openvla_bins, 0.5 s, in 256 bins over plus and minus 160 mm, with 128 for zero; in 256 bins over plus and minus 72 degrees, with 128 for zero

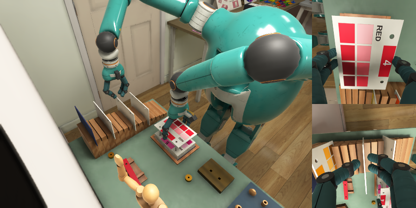R -165 -43 826, 2 73 68, 79 -43 44, 14, tips 0 -16 145, 12 15 146, -12 15 146. L 84 103 791, 1 75 66, -78 42 -47, 101, tips 0 62 145, 12 -56 146, -12 -56 147. Base. Camera 1472, -1 -73 -68

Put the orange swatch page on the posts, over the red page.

128 130 130 128 128 128 27 128 128 128 128 128 128 128 128 128 129 136 136 129 128 128 174 128 128 128 128 128 128 128 128 128 128 128 128
